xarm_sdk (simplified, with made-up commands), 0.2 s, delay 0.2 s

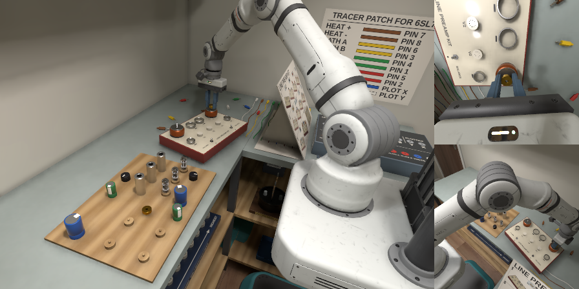R 560 -412 98, 0 0 -100, 99 -12 0, 23. Base. Camera 174 556 537, 29 -80 -52, -93 -37 6
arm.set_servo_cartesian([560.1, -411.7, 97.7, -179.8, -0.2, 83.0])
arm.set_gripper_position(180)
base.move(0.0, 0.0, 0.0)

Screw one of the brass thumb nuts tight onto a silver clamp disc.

arm.set_servo_cartesian([562.3, -412.6, 96.4, -179.8, -0.2, 42.6])
arm.set_gripper_position(104)
